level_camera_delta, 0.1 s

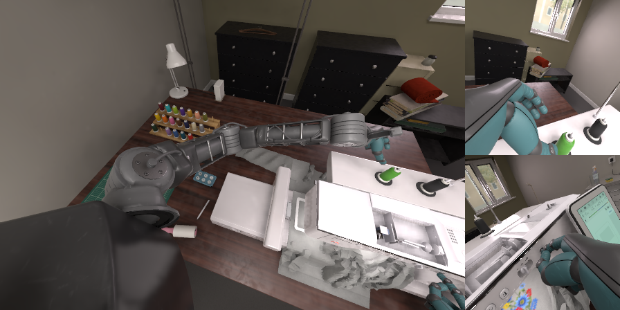R 523 561 -41, -2 56 83, 100 -1 2, 0, tips 32 78 94, 28 109 122, 6 40 64, -9 37 58. L 480 403 287, 66 65 -38, -51 1 -86, 50, tips 15 -14 124, 24 -79 125, 6 -79 125, -10 -41 66. Base. Camera 846, 0 82 57, 100 0 0

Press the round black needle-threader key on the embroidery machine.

R502500507500500500500t500500500i501501500m500500500r500500500 L500500501500500500501t500500500i500500500m500500500r500500500 B500500500
